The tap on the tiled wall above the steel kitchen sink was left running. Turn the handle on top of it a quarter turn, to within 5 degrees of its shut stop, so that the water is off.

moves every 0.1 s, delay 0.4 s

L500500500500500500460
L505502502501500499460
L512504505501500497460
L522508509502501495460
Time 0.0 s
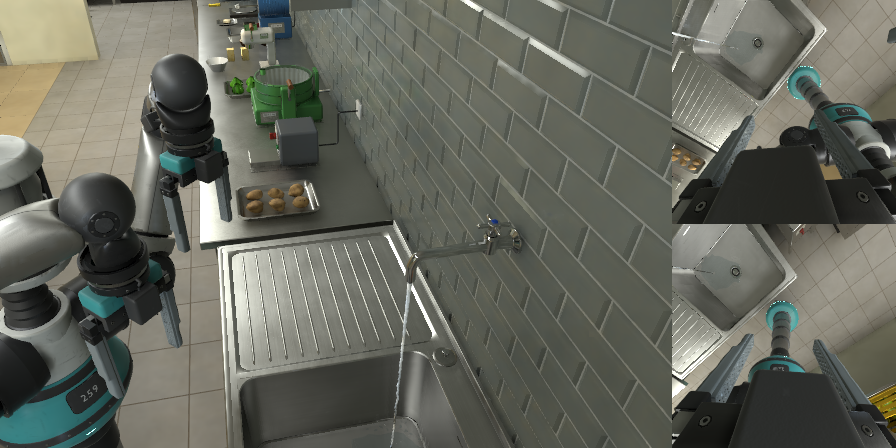C536 R443633360500600500445500416080e385593332 L451621415501600500446500416080e428596468

L531511513503501493460
L540514517504501492460
L546515519505502490460
L550516520506502489500
L550516521506502488500
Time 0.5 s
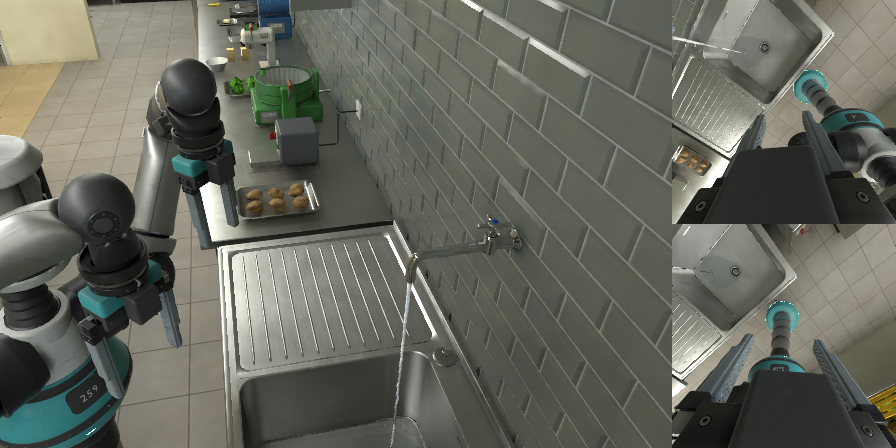C536 R443633360500600500445500416080e385593332 L458624418506600502445505417045e430598469

L550516521506502488500
L550516521506502488500
L551516521506502488500
L551516521506502487500
L550516521507502487500
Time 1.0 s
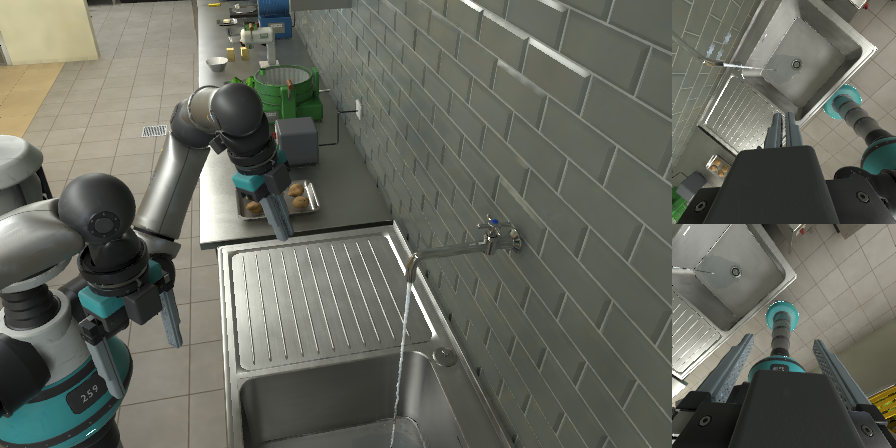C536 R443633360500600500445500416080e385593332 L483632429524596511445523420000e438604474

L549515520507503487500
L550515520507503487500
L550515520508503487500
L550515520509503486500
L550514520509504486500
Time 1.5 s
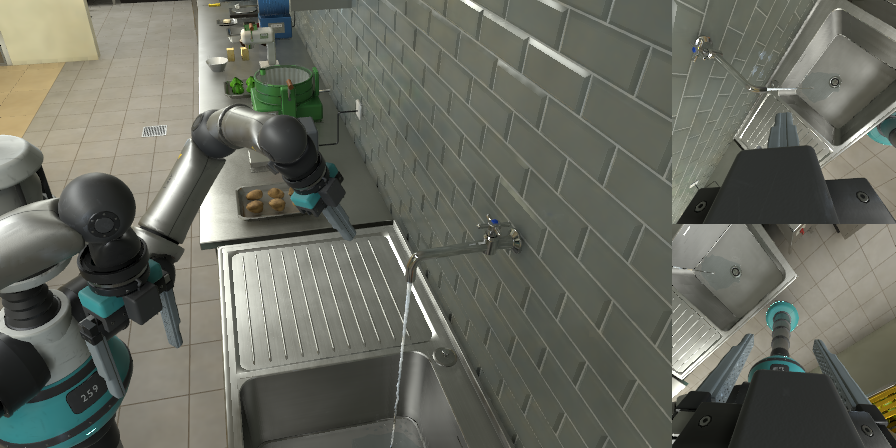C536 R443633360500600500445500416080e385593332 L510641440545587521450544425000e445611478

L550514520509505485500
L549513520510505485500
L546512518511505485500
L543511516511505485500
L537510514511504486500e508508498
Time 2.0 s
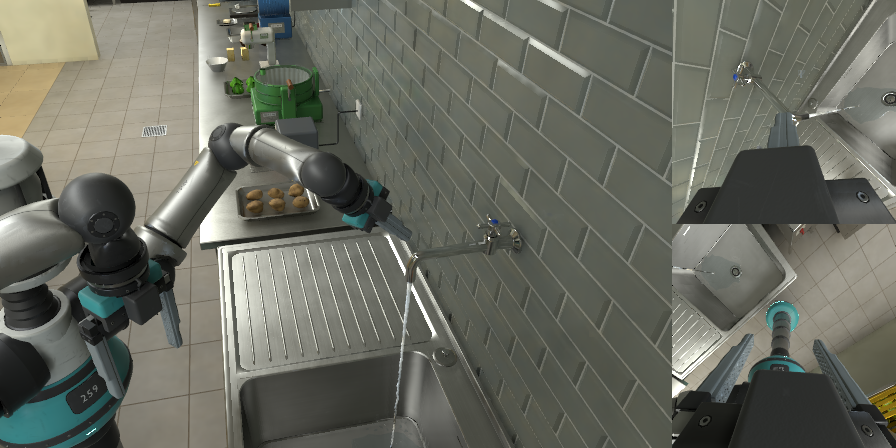C536 R443633360500600500445500416080e385593332 L537648451565570530459566437000e451619481

L530508512510504488500e506500495
L522504508508504491500e504496494
L514502505506503494500e502497496
L507501503504502496500e501498497
Le500499499
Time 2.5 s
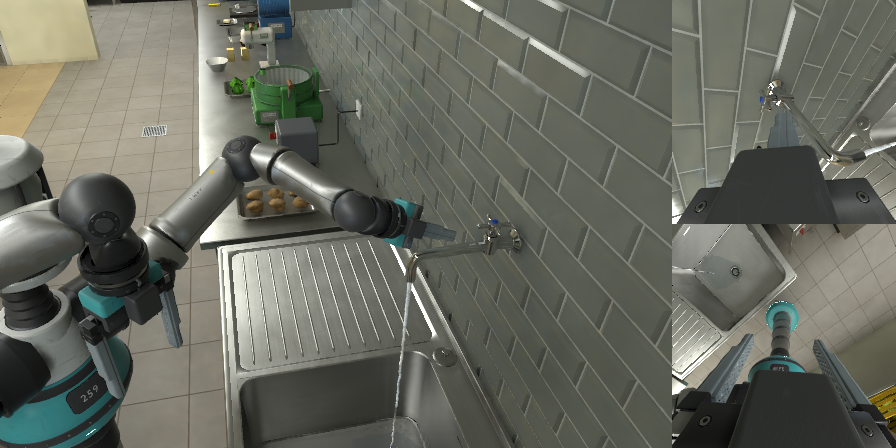C536 R443633360500600500445500416080e385594332 L558654460581547535472584454000e457626482

hold
hold
hold
L504501502
L508502504e503495493
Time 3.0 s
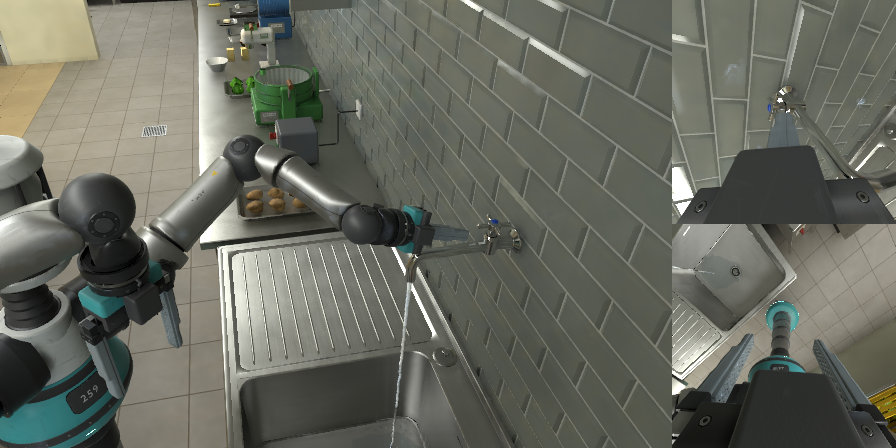C536 R443633360500600500445500416080e385594332 L565656462587534535479591464000e458625480

L514503506e505491488
L517503508e507491485
L517504508e508493485
L516505507e508494485
L513504507e507496488
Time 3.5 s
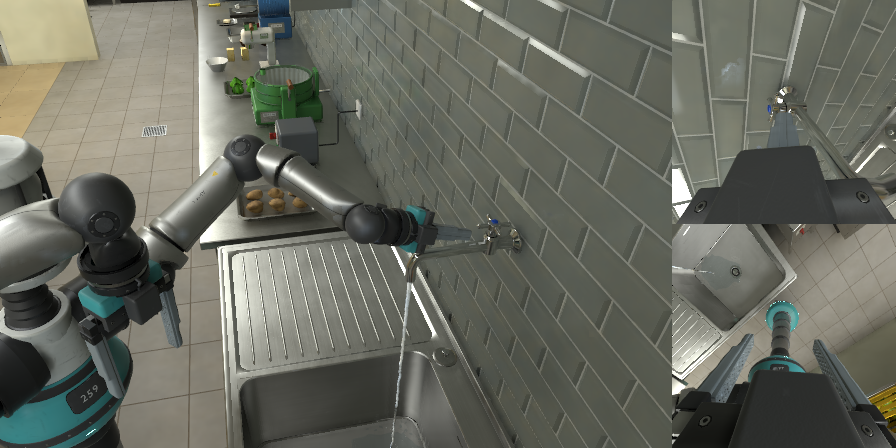C536 R443633360500600500445500416080e385594332 L567656464587534535479591464000e458624478

L509503507e505498492
L504502509e501498497
L501501511e499497499
L499501511e497497501
L498501513e496498503
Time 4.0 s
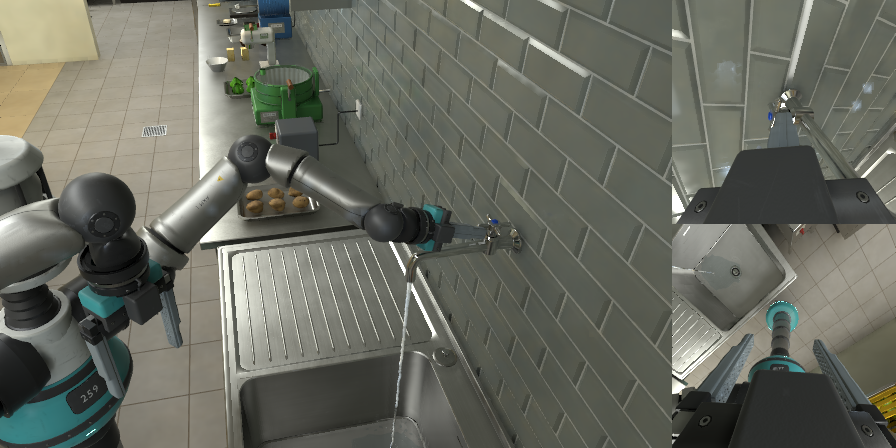C536 R443633360500600500445500416080e385594332 L575658467587534535479591464000e462620471

L497502518500501500500e494499507
L497503523500503500500e492500510
L499503526500504500500e493501510
L502504525501505501500e495502508
L505504523501505501500e497503506
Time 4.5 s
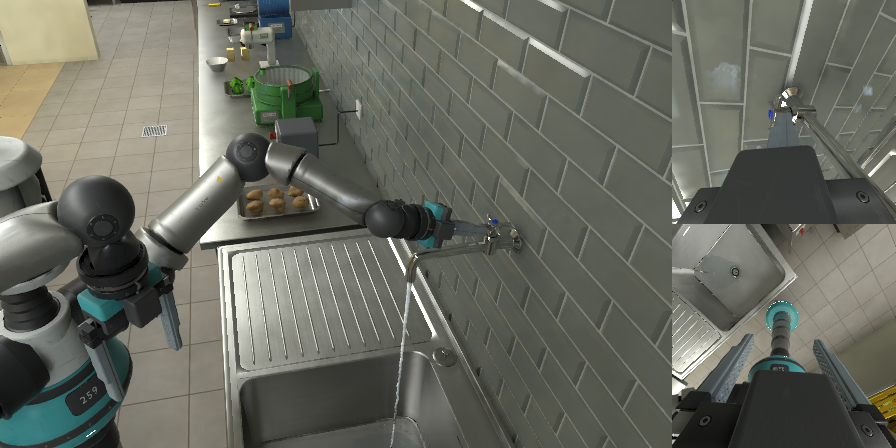C536 R443633359500600500445500416080e385593332 L576659470588534532478591464000e462619470

L507504522501505500500e499503503
L508505520501504500500e502502500
L509505519501503500500e504502497
L509504517501502500500
L509504516501501501500
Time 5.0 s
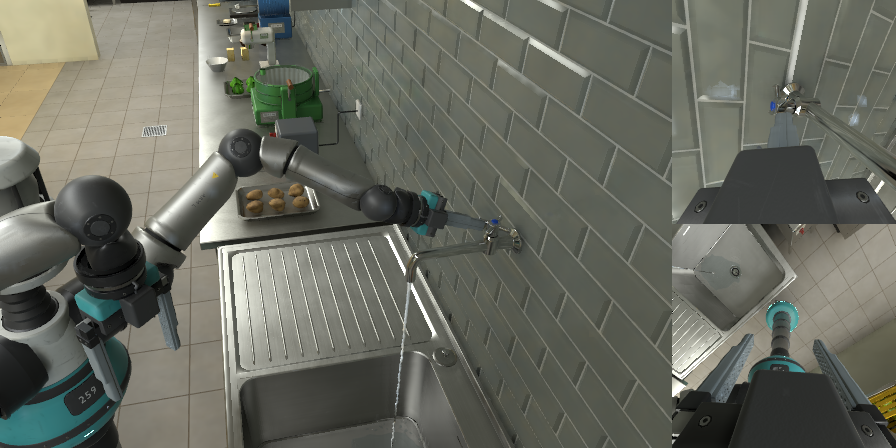C536 R442633359500600500445500416080e385593332 L576659475592534519473590467000e458619475

L508504515501500501500
L508505514501499500500
L508505513500498500500
L508506513
L509506513
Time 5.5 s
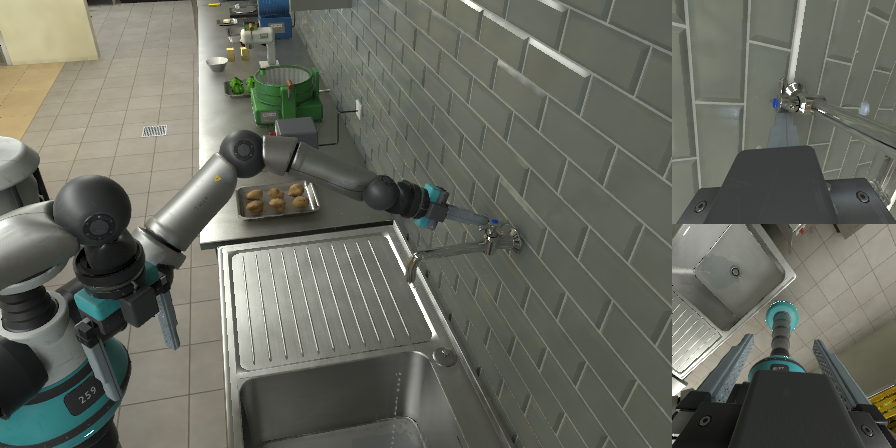C536 R442632359500600500445500416080e385594332 L579659478593535509469591471000e459619474

hold
L509507512
hold
hold
L503505511
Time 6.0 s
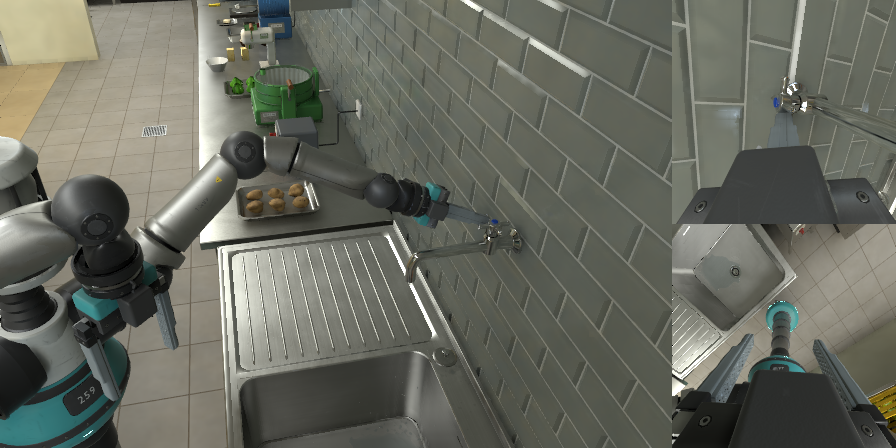C536 R442632359501600500445500416080e385594332 L579659478594534508469591471000e459620474

L497502509501498500540
L486496506501498500540
L474490500500498500540
L463479491500499500540
L457476489500500500540e461471501
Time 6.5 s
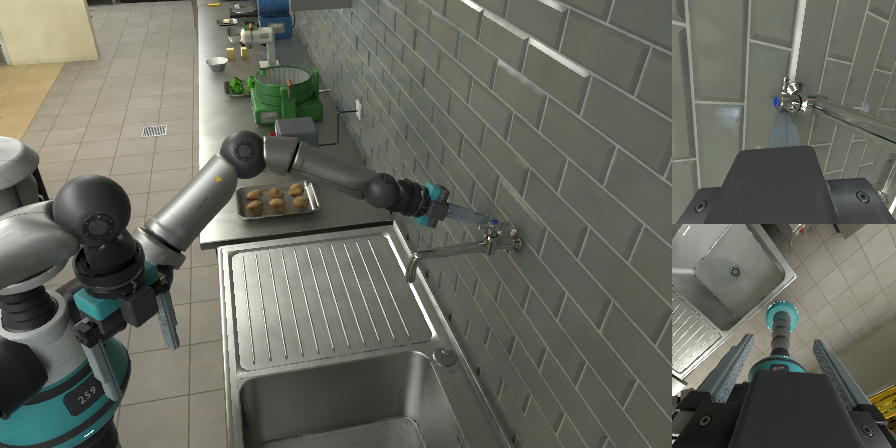C536 R442633359500600500445500416080e385594332 L579659479594534508469591471000e459620474

L456475492500500500540e458469497
L456476495500500501540e457472494
L461478496500500501536
L468481495e467486495
L478486496e476495502
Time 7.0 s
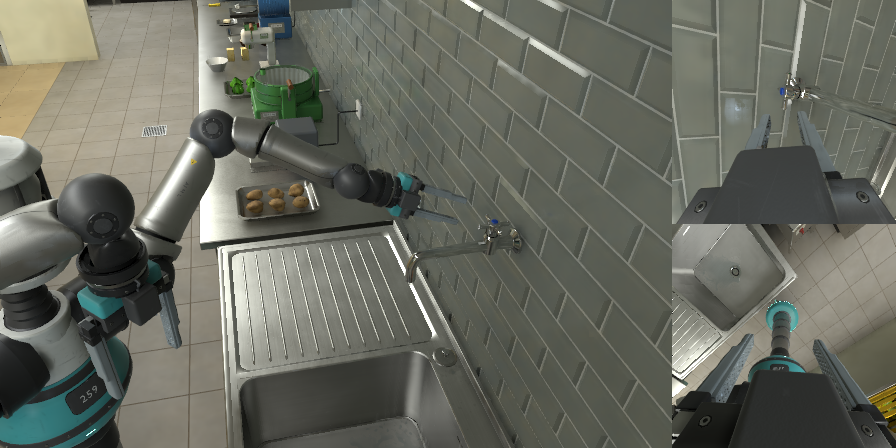C536 R443633360500600500445500416080e385594332 L562650477594534510470591471040e445611478

L487491498e484501506
L494496500
hold
hold
hold
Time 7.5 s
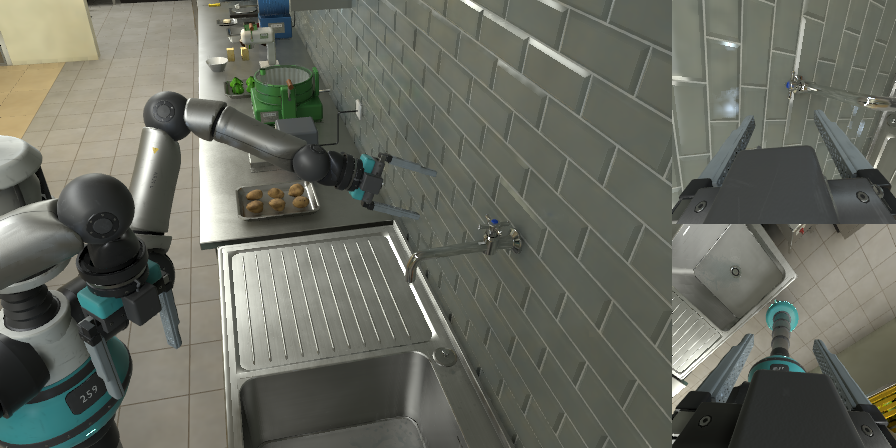C536 R443633360500600500445500416080e385594332 L546641475593534510470591471080e426602477

hold
hold
hold
hold
hold
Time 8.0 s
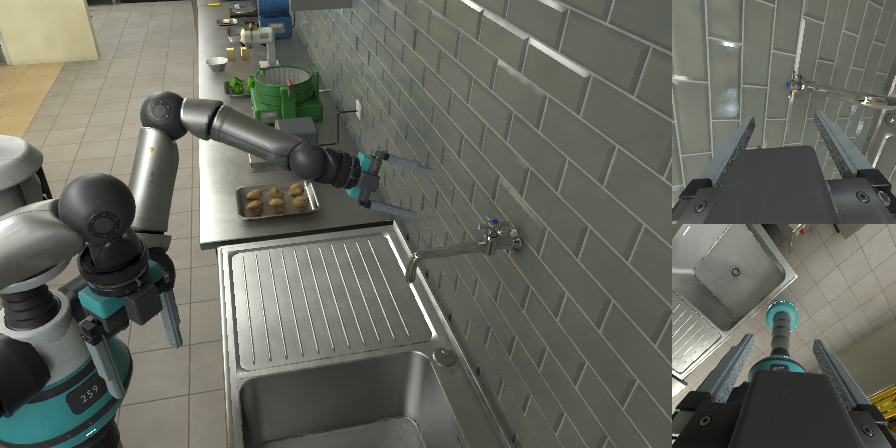C536 R443633360500600500445500416080e385594332 L544640475593535510470591471080e424602478

hold
hold
hold
hold
hold
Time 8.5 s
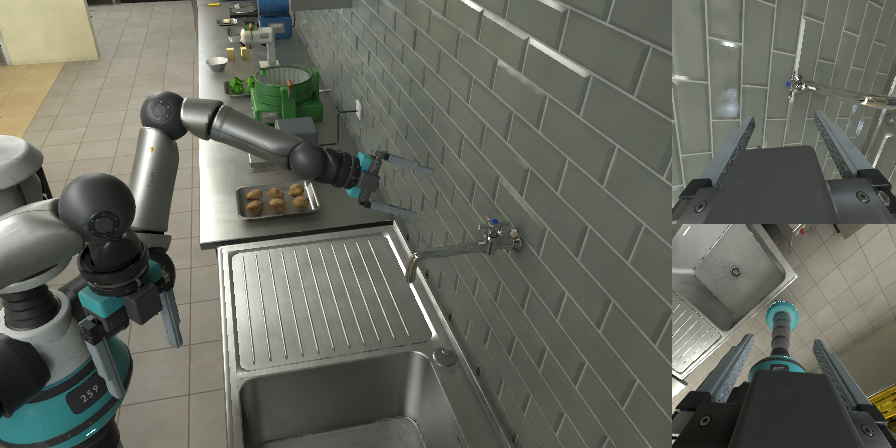C536 R443633360500600500445500416080e385594332 L544640475593534510470591471080e424602478

hold
hold
hold
hold
hold
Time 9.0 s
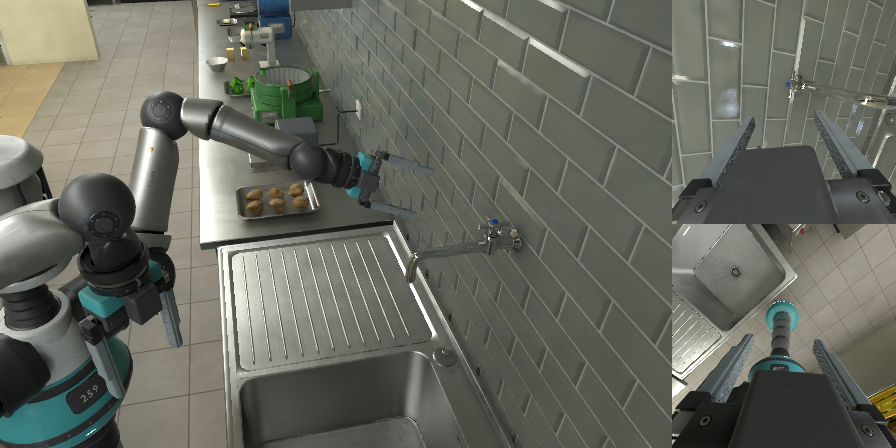C536 R443633360500600500445500416080e385594332 L544640475593535510470591471080e424602478

done
